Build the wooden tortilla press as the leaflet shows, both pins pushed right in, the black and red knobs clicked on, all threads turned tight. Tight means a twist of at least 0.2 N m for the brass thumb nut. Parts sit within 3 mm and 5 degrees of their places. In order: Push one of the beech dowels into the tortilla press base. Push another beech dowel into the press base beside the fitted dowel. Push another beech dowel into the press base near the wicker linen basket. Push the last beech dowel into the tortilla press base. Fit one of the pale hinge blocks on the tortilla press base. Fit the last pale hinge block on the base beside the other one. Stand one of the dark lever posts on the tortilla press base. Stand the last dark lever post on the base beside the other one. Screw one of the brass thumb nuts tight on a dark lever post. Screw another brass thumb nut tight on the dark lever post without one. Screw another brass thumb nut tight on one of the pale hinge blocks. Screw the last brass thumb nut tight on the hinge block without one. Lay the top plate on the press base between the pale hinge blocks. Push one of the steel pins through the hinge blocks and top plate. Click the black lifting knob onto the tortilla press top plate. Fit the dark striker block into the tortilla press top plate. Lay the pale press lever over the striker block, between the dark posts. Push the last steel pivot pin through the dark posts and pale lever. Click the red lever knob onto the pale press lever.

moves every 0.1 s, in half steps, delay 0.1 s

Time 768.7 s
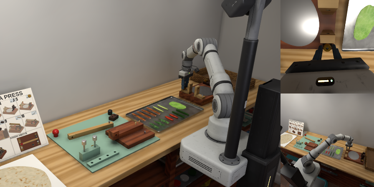C523 R585707755500600500443500418033e597610671

hold
hold
hold
hold
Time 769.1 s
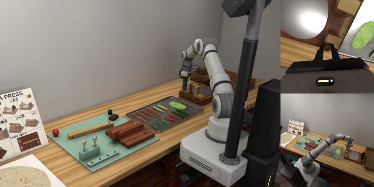C523 R585707755500600500460500408025e597610671

R500500500500524500500
R500500500500570500500
R500500500500604500500
R500500500500614500500
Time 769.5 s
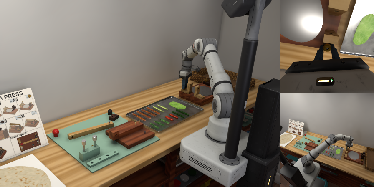C523 R585707755500600500439500420025e597610671

R500500500500614500500
R500500500502614502500
R500500500502614502500
R500500500500614502500
